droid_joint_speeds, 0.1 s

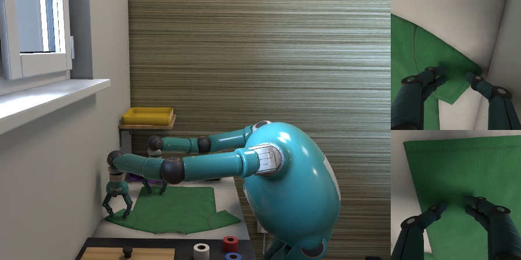R joints 93 29 -49 72 -114 103 44, 579 -39 29, 0 0 -100, -98 -21 0, 34, tips 0 -26 146, 12 25 146, -12 25 146. L joints 100 52 -68 60 -93 87 42, 648 244 29, 0 -1 -100, 98 20 0, 35, tips 0 26 145, 12 -26 147, -12 -26 147. Torso joints 398. Base. Camera 38 1616 702, 20 -96 -21, -98 -21 1

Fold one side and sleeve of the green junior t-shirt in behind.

[0.02, 0.01, 0.00, -0.08, 0.00, -0.02, -0.07, 0.73, 0.000, 0.000, 0.000, 0.000, 0.000, 0.000, 0.000, 0.000, 0.000, 0.00, 0.00, 0.00, 0.00, 0.00, 0.00, 0.00, 0.72, 0.000, 0.000, 0.000, 0.000, 0.000, 0.000, 0.000, 0.000, 0.000, 0.000, 0.000, 0.000, 0.00]
